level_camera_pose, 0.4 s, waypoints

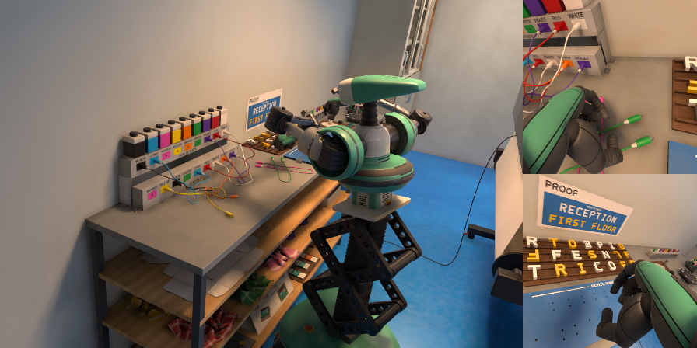R 387 534 2081, -25 96 8, -33 -17 93, 13, tips 18 27 106, 17 67 108, 6 43 74, -10 40 66, -21 39 60. L 167 678 1945, -6 92 40, 99 0 15, 13, tips 17 -27 106, 17 -67 108, 6 -43 74, -10 -40 66, -21 -39 60. Base. Camera 756, 4 39 92, 100 -9 0
R597634770475596508467483593013t500500500i500500500m500500500r500500500l500500500 L542669736494592540599500515013t500500500i500500500m500500500r500500500l500500500 B500500500

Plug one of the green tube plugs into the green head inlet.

Rm501500500 L545680741493591540599500516013i500501500
